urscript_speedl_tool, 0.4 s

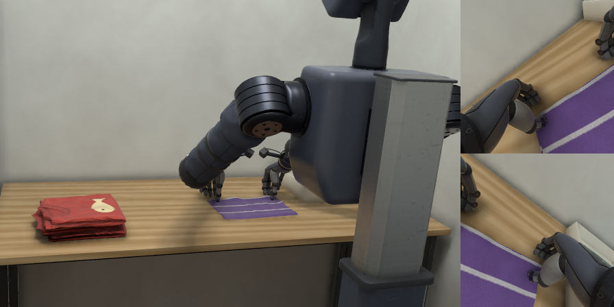R 181 593 1825, -8 100 1, -31 -3 95, 35, tips 15 21 125, 21 71 125, 5 71 125, -12 72 122, -27 74 109. L -5 593 1767, 6 100 6, 30 4 -95, 34, tips 15 -22 124, 21 -71 125, 4 -71 125, -12 -72 121, -28 -73 109. Base. Camera 610, 2 24 97, 100 -7 0

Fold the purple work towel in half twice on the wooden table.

speedl(in_tool([0.004, -0.005, -0.047, 0.00, 0.00, 0.00]), a=5) # right
rq_move(165) # right
set_thumb([0.000, 0.000, 0.000]) # right
set_index([0.000, 0.000, 0.000]) # right
set_middle([0.000, 0.000, 0.000]) # right
set_ring([0.000, 0.000, 0.000]) # right
set_little([0.000, 0.000, 0.000]) # right
speedl(in_tool([0.003, 0.005, -0.047, 0.00, 0.00, 0.00]), a=5) # left
rq_move(165) # left
set_thumb([0.000, -0.003, 0.000]) # left
set_index([0.000, 0.000, 0.000]) # left
set_middle([0.000, 0.000, 0.000]) # left
set_ring([0.000, 0.000, 0.000]) # left
set_little([0.000, 0.000, 0.000]) # left
set_base([0.000, 0.000, 0.000])
